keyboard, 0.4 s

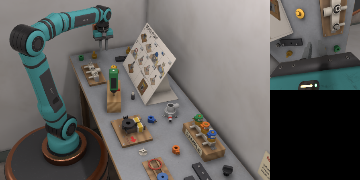R -168 993 1722, 0 100 0, -92 0 -39, 22. Camera 1112, 1 60 80, 100 -2 0

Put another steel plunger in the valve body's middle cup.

> d59 f34 w42 e3
